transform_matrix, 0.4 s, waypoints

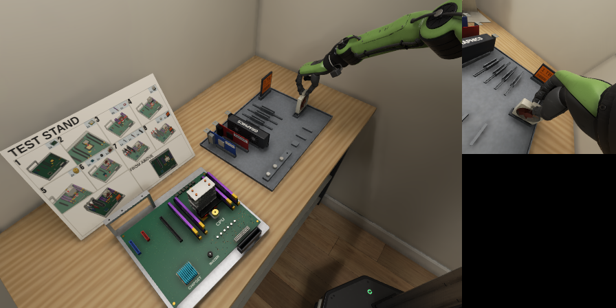R 58 -799 107, 0 -1 -100, 52 -85 1, 5, tips 15 36 124, 24 56 126, 6 56 125, -10 42 56. Base. Camera 583 -139 730, -21 -59 -78, -94 34 0
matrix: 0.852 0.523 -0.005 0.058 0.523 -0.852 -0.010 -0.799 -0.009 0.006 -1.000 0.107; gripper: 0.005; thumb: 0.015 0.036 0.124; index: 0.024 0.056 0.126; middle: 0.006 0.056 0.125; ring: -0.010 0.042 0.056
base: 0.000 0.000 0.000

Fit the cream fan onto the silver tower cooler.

matrix: 0.791 0.611 0.021 0.199 0.594 -0.759 -0.267 -0.836 -0.147 0.224 -0.963 0.154; gripper: 0.000; thumb: 0.018 0.059 0.116; index: 0.021 0.043 0.121; middle: 0.005 0.046 0.121
